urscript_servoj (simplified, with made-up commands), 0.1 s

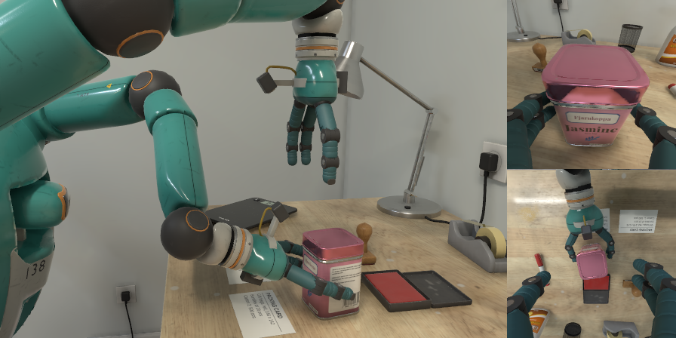R joints 134 48 -95 63 119 -97 -51, 577 -129 1115, 0 0 -100, -5 100 0, 109, tips 0 -64 146, 12 63 147, -12 63 147. L joints 130 2 -116 75 -127 77 38, 602 -128 933, 90 15 -41, 17 -99 1, 96, tips 0 58 146, 12 -55 147, -12 -55 147. Torso joints 434. Camera 397 -701 1234, 15 97 -21, 99 -16 0
right: servoj([2.3405, 0.8356, -1.6581, 1.1016, 2.0735, -1.6860, -0.8887])
right: rq_move(34)
right: set_thumb([0.000, -0.064, 0.146])
right: set_index([0.012, 0.063, 0.147])
right: set_middle([-0.012, 0.063, 0.147])
left: servoj([2.2656, 0.0345, -2.0254, 1.3130, -2.2084, 1.3522, 0.6602])
left: rq_move(61)
left: set_thumb([0.000, 0.058, 0.146])
left: set_index([0.012, -0.055, 0.147])
left: set_middle([-0.012, -0.055, 0.147])
set_torso([0.434])

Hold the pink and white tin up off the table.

right: rq_move(33)
right: set_thumb([0.000, -0.063, 0.146])
left: servoj([2.2504, 0.0327, -2.0340, 1.2875, -2.2192, 1.3335, 0.6507])
left: rq_move(55)
left: set_thumb([0.000, 0.059, 0.146])
left: set_index([0.012, -0.058, 0.147])
left: set_middle([-0.012, -0.058, 0.147])
